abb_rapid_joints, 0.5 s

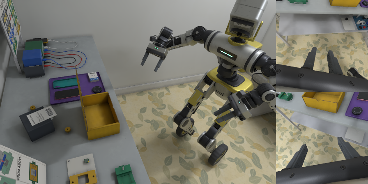R joints 30 50 -5 135 -123 98 28, 436 -253 172, 67 18 -72, 26 -97 0, 80. L joints 36 58 -15 129 -105 82 11, 439 210 171, 55 -43 -72, -62 -79 0, 30. Torso joints 285. Base. Camera 1127 430 817, -51 -56 -66, -77 63 7
T_ROB_R: MoveAbsJ [29.9,50.1,-5.1,135.3,-123.4,97.5,27.8], vmax, fine, tool0;
T_ROB_R: g_MoveTo 80.0;
T_ROB_L: MoveAbsJ [35.7,58.0,-14.9,128.9,-105.4,81.5,10.7], vmax, fine, tool0;
T_ROB_L: g_MoveTo 29.6;
Set_torso [284.5];
Set_base [0.0,0.0,0.0];

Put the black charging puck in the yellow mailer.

T_ROB_R: MoveAbsJ [29.8,50.1,-5.1,135.3,-123.5,97.5,27.8], vmax, fine, tool0;
T_ROB_L: MoveAbsJ [35.7,58.0,-14.8,129.0,-105.4,81.5,10.8], vmax, fine, tool0;
Set_base [150.9,-11.0,-8.4];
